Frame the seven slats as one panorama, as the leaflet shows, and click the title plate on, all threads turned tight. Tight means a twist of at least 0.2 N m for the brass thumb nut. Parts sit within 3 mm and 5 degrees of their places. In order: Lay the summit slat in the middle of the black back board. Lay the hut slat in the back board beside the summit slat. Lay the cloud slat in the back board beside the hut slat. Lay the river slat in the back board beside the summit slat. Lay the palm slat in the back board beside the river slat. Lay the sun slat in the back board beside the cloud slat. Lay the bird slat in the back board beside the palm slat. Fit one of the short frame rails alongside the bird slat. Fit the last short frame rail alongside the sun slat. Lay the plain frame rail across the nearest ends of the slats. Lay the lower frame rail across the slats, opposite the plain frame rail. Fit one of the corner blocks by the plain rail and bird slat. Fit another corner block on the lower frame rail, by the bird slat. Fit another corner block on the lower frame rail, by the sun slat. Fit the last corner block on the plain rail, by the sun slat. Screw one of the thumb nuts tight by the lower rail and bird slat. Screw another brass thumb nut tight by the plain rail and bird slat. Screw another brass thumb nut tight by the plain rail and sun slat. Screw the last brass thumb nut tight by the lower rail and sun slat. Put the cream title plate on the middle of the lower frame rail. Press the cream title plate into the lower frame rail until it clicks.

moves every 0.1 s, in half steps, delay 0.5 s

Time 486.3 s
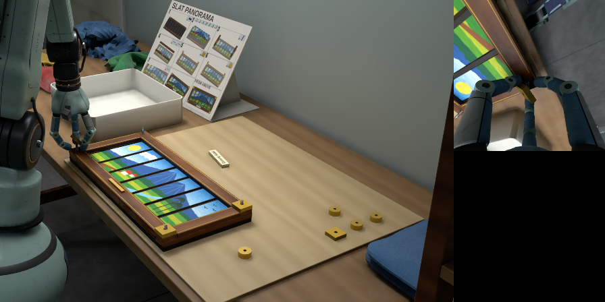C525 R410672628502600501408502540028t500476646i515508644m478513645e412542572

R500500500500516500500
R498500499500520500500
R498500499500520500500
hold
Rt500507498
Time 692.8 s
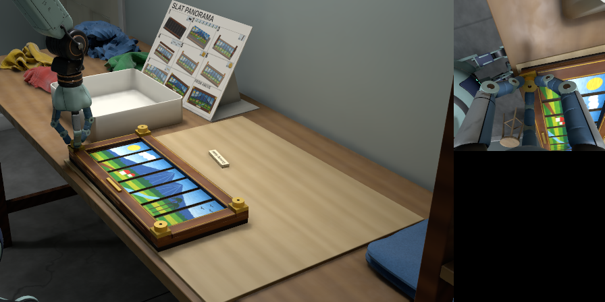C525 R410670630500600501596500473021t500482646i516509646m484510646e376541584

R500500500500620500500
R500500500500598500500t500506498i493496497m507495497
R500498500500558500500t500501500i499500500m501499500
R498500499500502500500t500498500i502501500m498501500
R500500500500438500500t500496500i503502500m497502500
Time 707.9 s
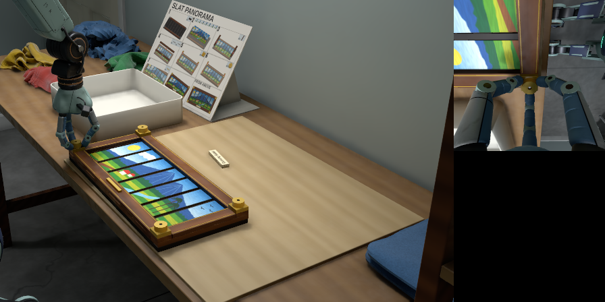C525 R411671630501600501400501496025t500479645i517512646m484510646e377541585

hold
Rt500500499i499497499m500499499
Rt500493500i507501500m493504500
Rt500488501i511504501m488506501
Rt500488502i512505501m488506501
Rt500493501i508504501m492504501
Ri503502500
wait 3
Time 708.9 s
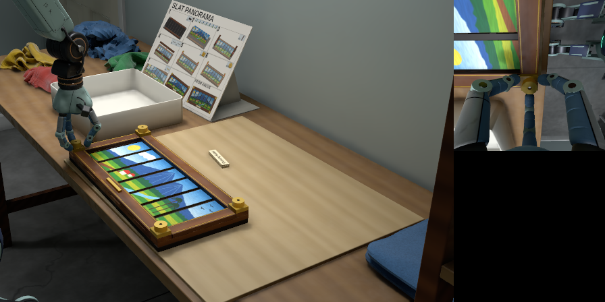C525 R411671630501600501400501497039t500471646i524514646m477514646e377541585

R500498500
R501496498
R501494498
R500492500
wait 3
Rt500505500i496498500m504498500
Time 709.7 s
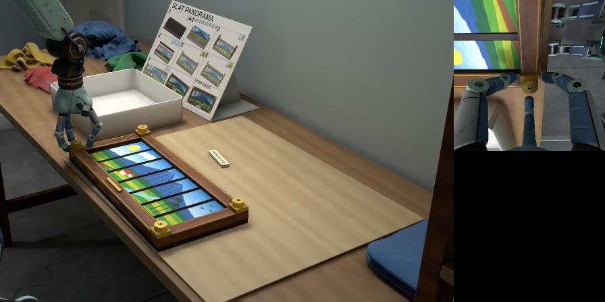C525 R411671630501600501400501497050t500467647i528516646m471516646e377541585

hold
Rt500505500i496498500m504498500
Rt500504500i496498500m504498500
Rt500502499i498499499m502499499
Rt500505499i494496498m507496498
Rt500501500i499499500m502499500
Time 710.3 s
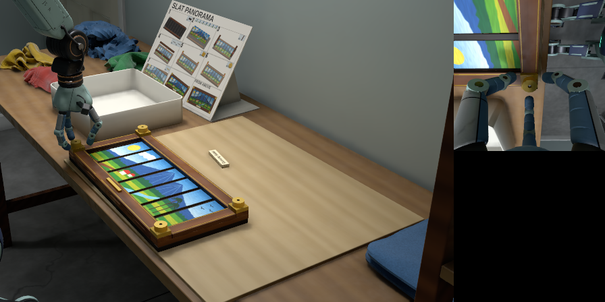C525 R411670630501600501400501497049t500467646i528516646m472516646e376541584

Rt500504499i495497499m505497499
Rt500498501i502501501m498501501
Rt500499501i501501501m499501501
Ri502501501m498501501
hold
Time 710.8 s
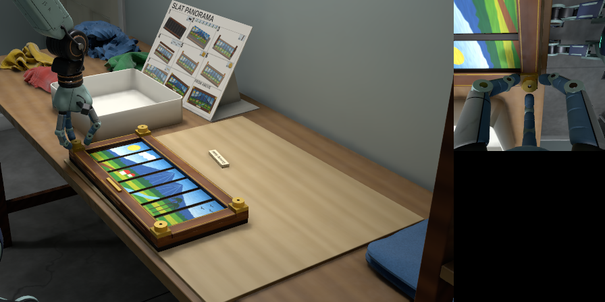C525 R411670630501600501400501497036t500474646i522513646m477513646e376541584

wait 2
Rt500506500i496498500m504498500
hold
Rt500506500i496498500m504498500
Rt500506500i496498500m504498500
Rt500506500i496498500m504498500
Rt500500499i499499500m500499500
R499500502t500507496i493495496m507495496
Rt500513493i485491491m515491491
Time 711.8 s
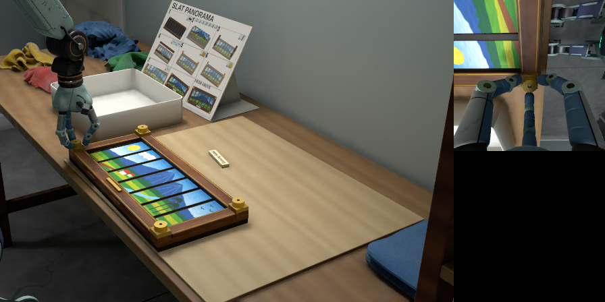C525 R411670630501600501400501497028t500478647i519511646m481511646e376541584

R500500500t500516493i483490490m517490490
Rt500512495i486493493m513492494
hold
Rm513492494
Rm513492493
hold
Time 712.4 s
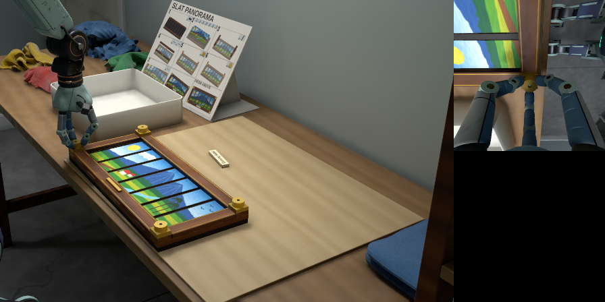C525 R411670630500600501400501496022t500482646i517509646m484510646e376541584

hold
R500498500500548500500
R500498500500596500500
R500498500499612502500t500512494i485492492m514491492
R499498502499612502500t500514493i483491491m516490491
R499498502500614500500t500516492i481490489m517489489
R499498502500616500500i480489489m518489489
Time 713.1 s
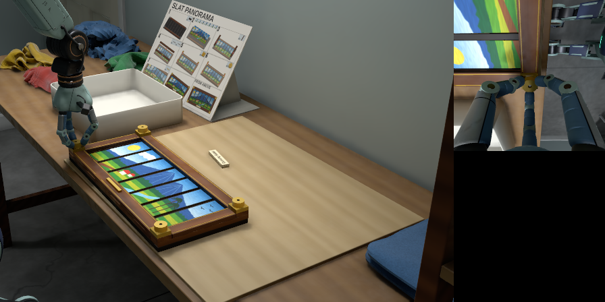C525 R411670630501600501400501496021t500482646i516510646m484510646e376541584

R499498502500616500500
R499498502500616500500i481490489
R499498502500614500500
R501500503502614501500
R501500503502616501500
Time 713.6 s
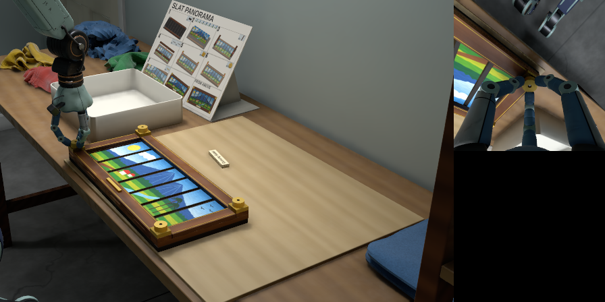C525 R411670630500600501442499581021t500482646i517509646m484509646e376541584

R501498503500612500500
R501498503500598500500
R501498503500582500500
R501498503500566500500
R501498503500554500500
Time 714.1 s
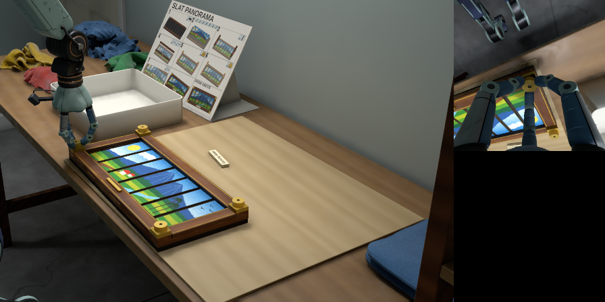C525 R411670630500600501544499590020t500482647i516509646m484509646e376541584

R501498503502532501500
hold
Ri480491489m516487490
hold
Rt500512494i484494492m512490493
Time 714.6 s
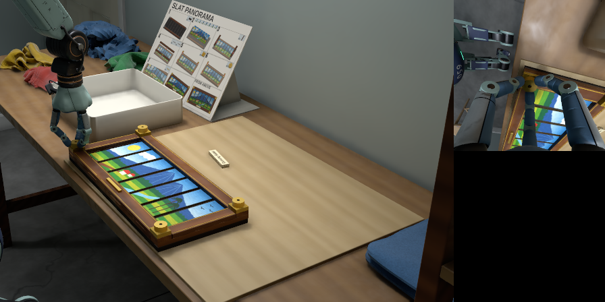C525 R411670630500600501596499527021t500482646i517509646m485510646e376541584

Rt500504498i495498498m505497498
Rt500499500i501500500m499501500
Rt500497500i503501500m498502500
Rt500496500i504502500m497502500
hold
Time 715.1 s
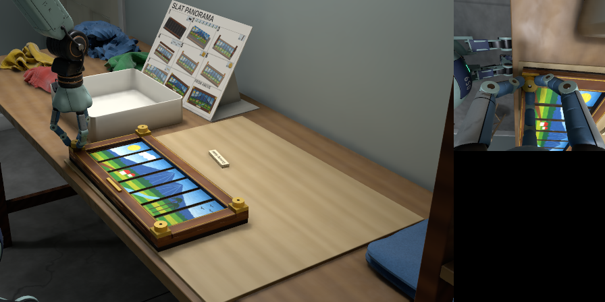C525 R411670630500600501599500513021t500482646i517508646m485510646e376541584

Ri502501500
Rt500498500i500501500m499500500
Ri500501500m499500500
Rm498500500
Ri500501500
hold
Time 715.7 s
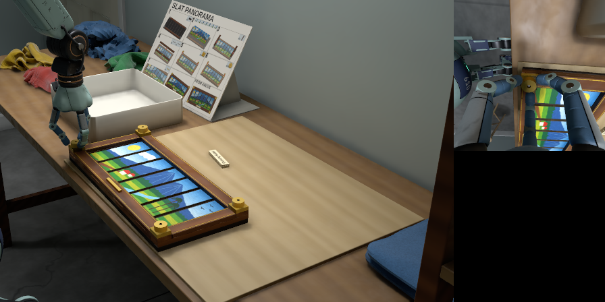C525 R411670630500600502599500513030t500477647i521510646m481513646e376541584

hold
R500502500500464500500
R500502500500436500500t500505500i496498500m504497500
R500502500500454500500
R500500500500482500500t500505500
Rt500506500i496498500m504498500
Rt500500499i496498500m499500500
Rt500500499i498499500
Rt500508496i493496496m509495496
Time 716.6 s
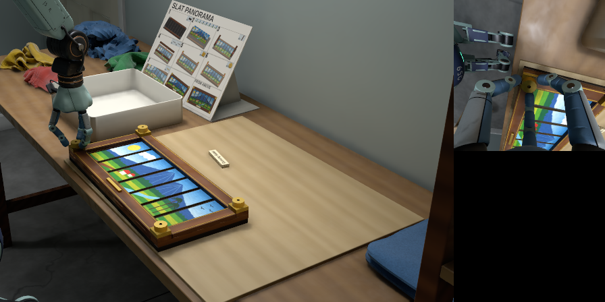C525 R411670630500600502593500536031t500476647i520511646m479512646e376541584

Rt500514494i487492492m516491492
Rt500510496i491495495m511494495
Rt500511496i489494494m512493494
Rt500512495i487492493m514492493
Rt500513494i486491492m515491492
hold
R500500500500504500500t500514494i485490492m516490492
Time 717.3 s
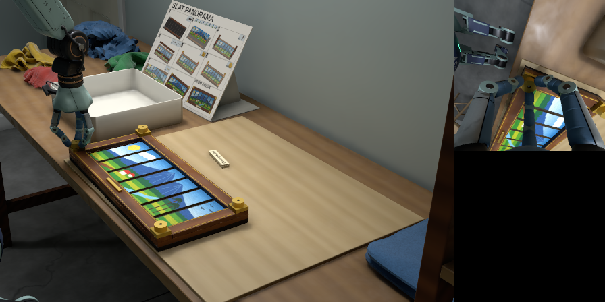C525 R411670630500600501590500543021t500482646i515509646m483510646e376541584

R500500500500522500500i485490491m516490491
R502500501500542500500m517490491
R502500501500552500500t500515493i484491490
R502500501500554500500i482492489m516487490
R502500501500554500500t500518491i478493488m516484489
R501500503500554500500m515483489
R501498503500554500500i477494488m515482489
R502498501500550500500
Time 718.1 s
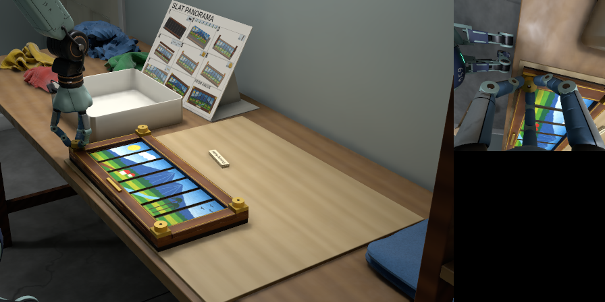C525 R411670630500600501597500523021t500482647i517507646m485511646e376541584

R500500500500532500500i478496489m515480488
Ri478499489m514478487
Ri478500490m513476487
hold
R501498498500504500500i477501489m512474487
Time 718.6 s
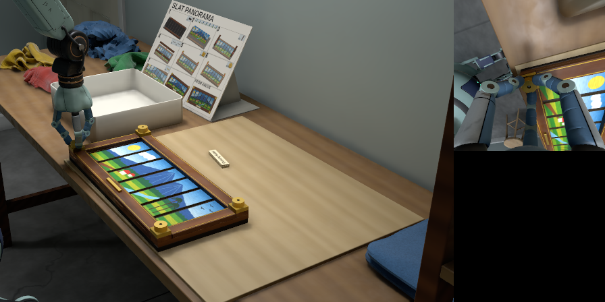C525 R411670630500600501597500474020t500482647i516504645m486513646e376541584

R501498498500520500500
R501500498500538500500t501518491i477503489m512473486
R499500497500546500500
R499498497500544500500
R499500497500528500500t501518491i477503490
R499500497500512500500
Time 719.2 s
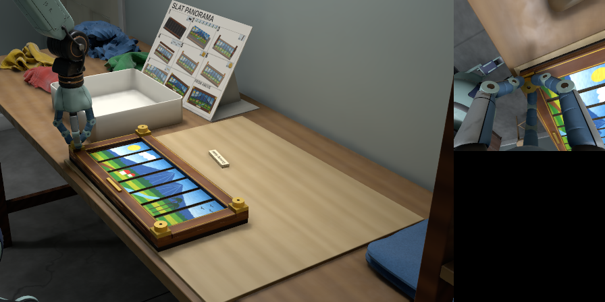C525 R411670630500600501594501465020t500482646i516503645m487514646e377541584

Rt501518491i477505490
hold
Rt501514494i482501493m513481490
Rt500505498i494500498m504494497
Rt500499500i501500500m499500500
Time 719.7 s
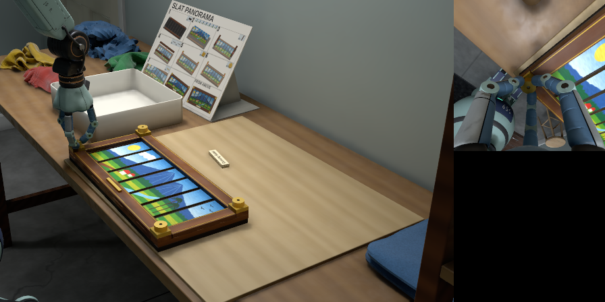C525 R411670630500600502578501437019t500482646i515504645m486513646e377541584

Rt500497500i502502500m497501500
Rt500495500i503503500m495501500
R500500500t500492499i506508500m491501500
Ri507509501m493499501
Rt500496500i505507501
Ri502504501m498498500
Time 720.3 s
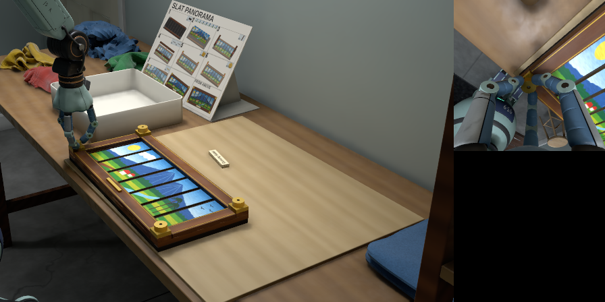C525 R411670630500600502577501436023t500480647i517503645m486515646e376541584

hold
Rt500501500
hold
hold
R500478500
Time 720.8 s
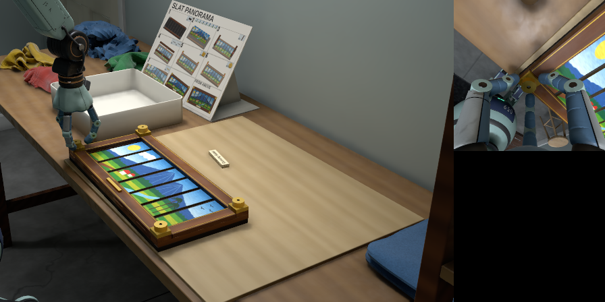C525 R411670630500600502577501436039t500472646i524513646m477514647e376541584

R503454499t500497500i502501500m498501500
R513442500500496500500
R532444502500492500500t500498500
R566464505500484500500
R595486505500474500500
R611498504500464500500
R615500504500458500500
R617500505501456498500
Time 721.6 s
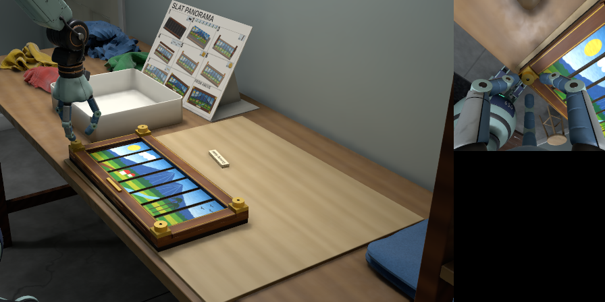C525 R412662630500600502578501437041t500471647i525514647m476514646e372540580

R619500506499454497500
R617502505499452497500
R617502505501450498500
R619500506501450498500
R619500506501452498500
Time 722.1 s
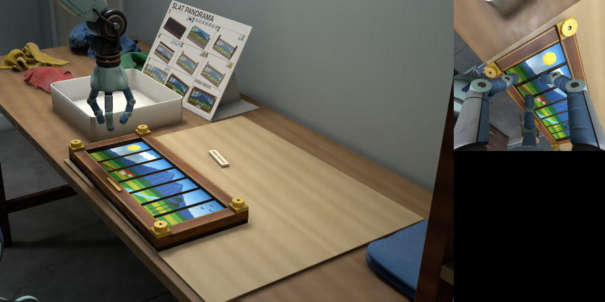C525 R437657631499600502591501460043t500471647i526515647m475515646e382543586

R617502505501456498500
R615504506501460498500
R607508504501468498500
R590520503501474498500
R558544503500484496500
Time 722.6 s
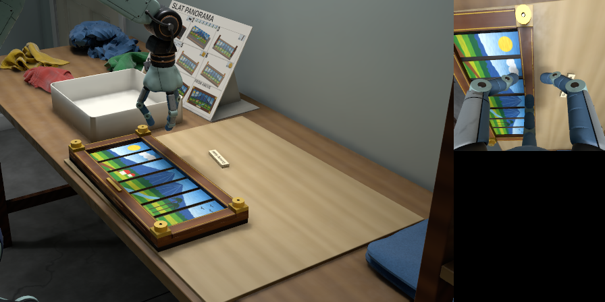C525 R469657632499600501600501503043t500471647i526515647m475515646e402554594

R530564503500494496500
R510562502501498498500
R502550501
R498528499
hold
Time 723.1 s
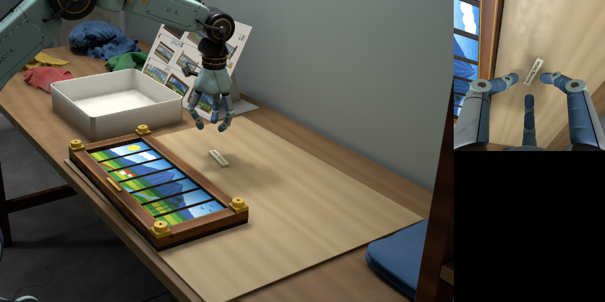C525 R498659633498600501593501537043t500471647i526515647m475515646e422573599

hold
hold
hold
R501514498498500499500
R500528496497500501500
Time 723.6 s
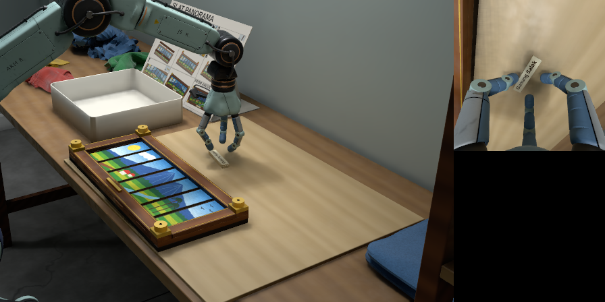C525 R502673633500600501592500540043t500471647i526515647m475515646e427580600

R499532497
R500528500
R500524500
R500516500
R500508500
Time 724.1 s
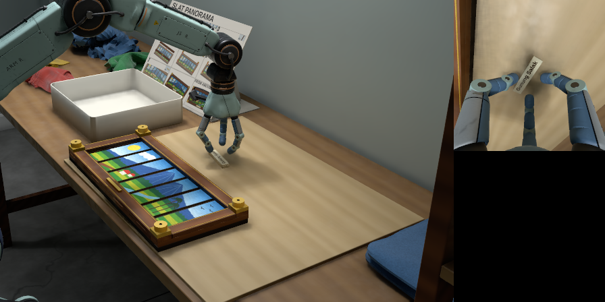C525 R502675633500600501592500540043t500471647i526515647m475515646e427581600

hold
Rm499501501
hold
Ri499501501
hold
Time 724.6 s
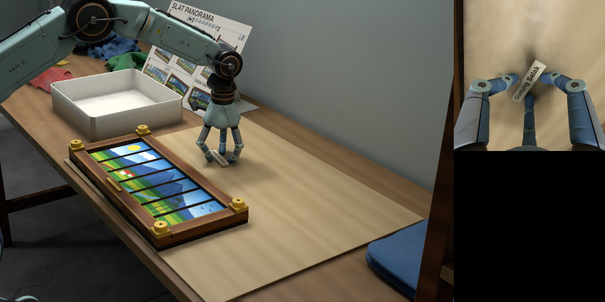C525 R502681633500600500592500540043t500471647i526514646m475514646e429584601

hold
Rt500505500i496498500m504498500
Ri495498500
Rt500505500
Rt500505500i495498500m504498500
Rt500505500i496498500m504498500
Rt500505500i496497500
Rt500500499i496497500m504498500
Rt500499500i496497500m499500500
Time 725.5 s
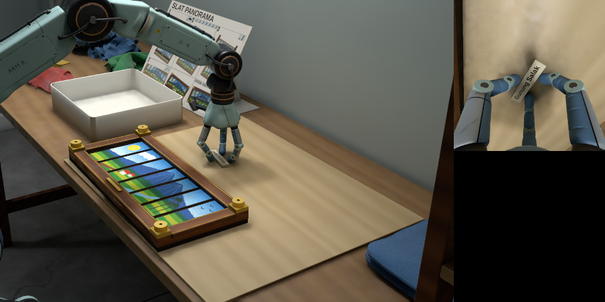C525 R502681633500600500592500540036t500475647i523513647m477513646e429583601

Ri495497500
Rt500502500i499499500m501499500
Rt500506498i496497498m506497498
Rt500508496i493495496m510495496
Rm508495497
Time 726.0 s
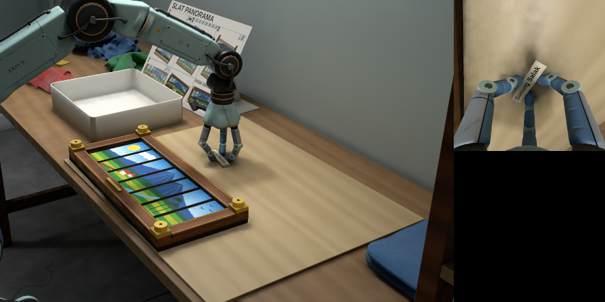C525 R502681633500600501592500540030t500478647i520512647m480512647e429583601

Rt500507498i494494497m505495498
Rm502495499
hold
hold
R501500498i497494498m502494498
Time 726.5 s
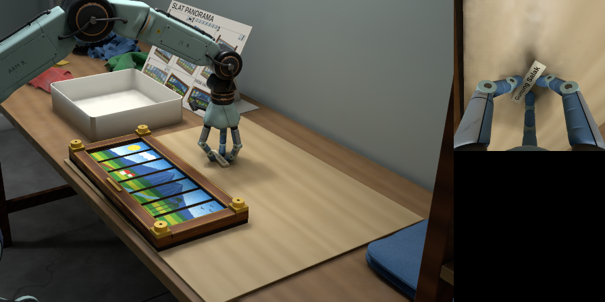C525 R502681633499600500592500540024t500479646i516511646m484511645e429584601

R501496498
R500488500
R500478500t500507497i495496498m505497498
R500458500
R498440499500502500500
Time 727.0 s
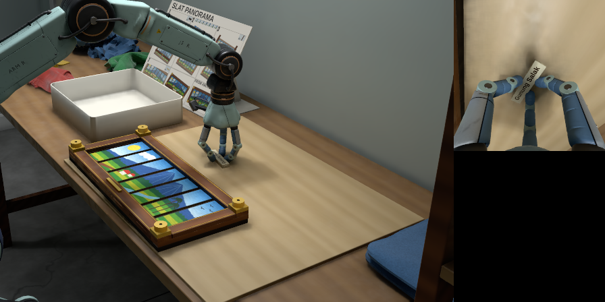C525 R502681633499600500592501540023t500479646i515510645m484511645e429584601

R492426494500508500500
R481426484500518500500
R458448462500546500500
R435476445499572502500
R427492439499590502500
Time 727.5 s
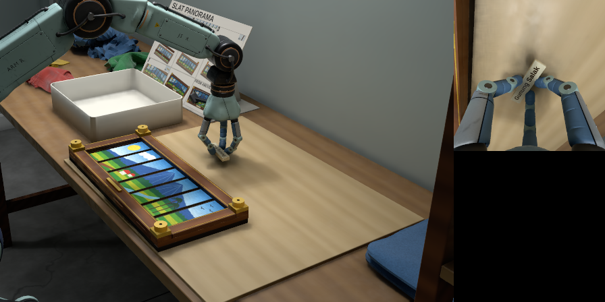C525 R502674633499600500592500540022t500478647i514510645m485510645e428581601

R429498440499598502500
R433500441499602502500
R435500445499602502500
R436498448499602502500
R438500448499602502500
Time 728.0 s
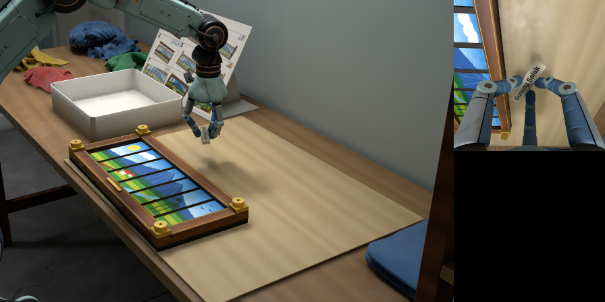C525 R491661624500600501600500499022t500479647i514510645m486511645e418567595

R440500449499600502500
R440500449499602502500
R437500446497602501500
R435500445497602501500
R432500443499602502500
